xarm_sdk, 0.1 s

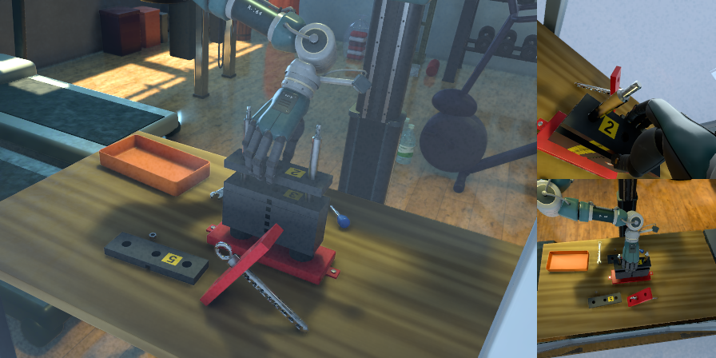R 477 -52 984, -1 -10 -100, 100 -8 0, 49, tips 16 15 124, 21 78 126, 4 81 126, -13 82 121, -28 74 109. Base. Camera 1184 241 1395, -80 -35 -49, -44 90 7
arm.set_servo_cartesian([477.2, -52.1, 983.7, -179.9, 5.5, 85.6])
arm.set_gripper_position(432)
arm.move_thumb(15.7, 15.4, 124.5)
arm.move_index(21.4, 77.6, 125.6)
arm.move_middle(3.9, 80.8, 125.6)
arm.move_ring(-12.7, 82.2, 121.5)
arm.move_little(-27.9, 74.4, 109.3)
base.move(0.0, 0.0, 0.0)

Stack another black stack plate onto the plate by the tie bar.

arm.set_servo_cartesian([477.5, -51.3, 1018.4, -179.9, 5.5, 85.4])
arm.set_gripper_position(300)
arm.move_thumb(17.1, 46.2, 116.9)
arm.move_index(21.0, 59.7, 122.2)
arm.move_middle(3.9, 68.8, 123.1)
arm.move_ring(-12.6, 77.3, 120.9)
arm.move_little(-27.8, 74.2, 109.3)
